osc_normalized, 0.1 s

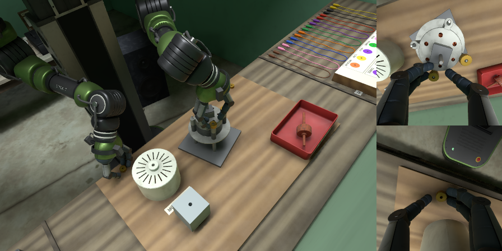R 365 -196 29, 0 0 -100, -42 91 0, 28, tips 0 -23 146, 12 22 146, -12 22 147. L 529 70 162, 0 0 -100, 35 94 0, 26, tips 0 20 146, 12 -19 146, -12 -27 148. Base. Camera 841 -253 658, -53 39 -75, 69 72 -11

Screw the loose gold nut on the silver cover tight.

[-0.002, 0.003, 0.002, 0.000, 0.000, 0.000, 0.55, 0.000, 0.000, 0.000, 0.000, 0.000, 0.000, 0.000, 0.000, 0.000, 0.026, -0.048, 0.001, 0.000, 0.000, 0.000, 0.67, 0.000, 0.000, 0.000, 0.000, -0.012, 0.003, 0.000, 0.011, -0.002, 0.000, 0.000, 0.000]
